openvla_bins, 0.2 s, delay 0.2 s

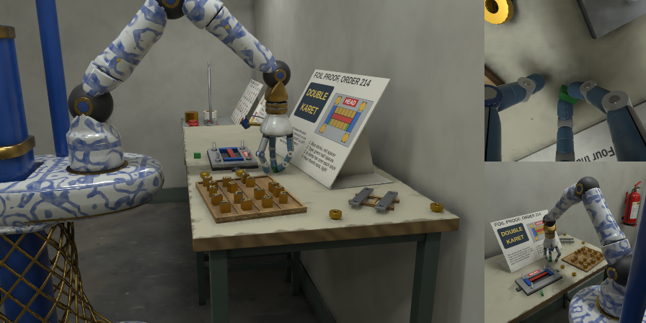R 94 12 1235, 1 96 26, 76 -18 62, 23, tips 0 -34 147, 11 5 147, -10 6 147. Base. Camera 359, -2 -96 -26

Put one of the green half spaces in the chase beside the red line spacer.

128 122 126 128 128 128 14 128 128 128 128 128 128 128 128 128 128 128 128
